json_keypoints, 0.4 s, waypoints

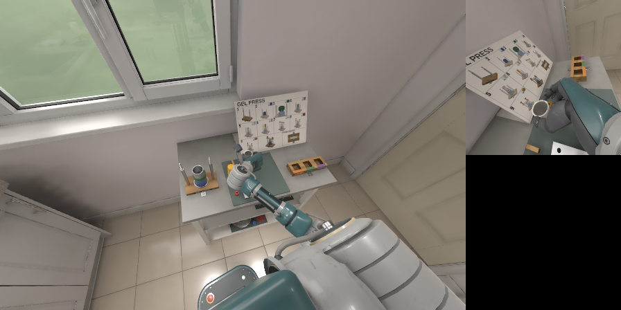R 532 -325 127, 80 -16 -58, -20 -98 -1, 23, tips 15 20 124, 15 71 125, 6 45 63, -10 42 56, -22 42 51. Base. Head -26 51. Camera 120 -37 736, 56 -27 -78, -44 -90 0
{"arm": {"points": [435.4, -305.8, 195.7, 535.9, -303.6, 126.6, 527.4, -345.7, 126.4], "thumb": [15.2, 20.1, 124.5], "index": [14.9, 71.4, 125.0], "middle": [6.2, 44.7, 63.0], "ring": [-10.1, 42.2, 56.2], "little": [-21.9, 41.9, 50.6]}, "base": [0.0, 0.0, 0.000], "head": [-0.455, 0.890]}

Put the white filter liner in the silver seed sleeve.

{"arm": {"points": [402.8, -179.4, 251.4, 502.1, -185.5, 182.9, 496.4, -212.9, 182.8], "thumb": [16.1, 33.8, 121.2], "index": [16.5, 58.9, 122.3], "middle": [6.3, 44.8, 63.0], "ring": [-10.5, 41.7, 56.8], "little": [-21.6, 42.0, 50.4]}, "base": [0.0, -0.1, 0.000], "head": [-0.454, 0.890]}
